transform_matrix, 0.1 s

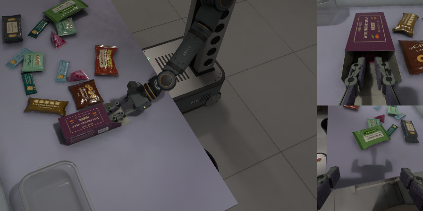R 499 -312 158, 27 74 -61, 96 -24 13, 106. L 621 460 21, 91 -1 -42, -1 -100 0, 18. Camera 854 1053 1049, -33 -46 -83, -88 46 10
right matrix: 0.048 0.963 0.267 0.499 0.625 -0.237 0.744 -0.312 0.779 0.131 -0.613 0.158; gripper: 0.106
left matrix: 0.424 -0.008 0.906 0.621 0.000 -1.000 -0.009 0.460 0.906 0.003 -0.424 0.021; gripper: 0.018

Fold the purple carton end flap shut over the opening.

right matrix: 0.046 0.962 0.268 0.498 0.625 -0.237 0.743 -0.312 0.779 0.134 -0.613 0.159
left matrix: 0.421 -0.012 0.907 0.578 -0.005 -1.000 -0.011 0.461 0.907 0.000 -0.421 0.024
